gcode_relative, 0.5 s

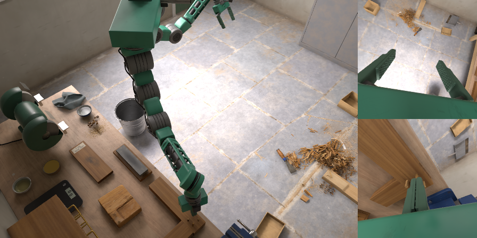R 287 -810 936, 6 -14 -99, 91 42 0, 0. L 466 446 1081, 49 -30 -82, -58 -82 -5, 104. Base. Camera 272 -1282 2147, -5 63 -77, 100 7 -1

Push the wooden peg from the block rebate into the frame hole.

T1 G91 G1 X-1.1 Y1.7 Z-2.7 A0.3 B0.0 C0.0 S0.0
T2 G91 G1 X1.5 Y-4.1 Z-2.7 A-0.2 B-0.1 C0.0 S104.0
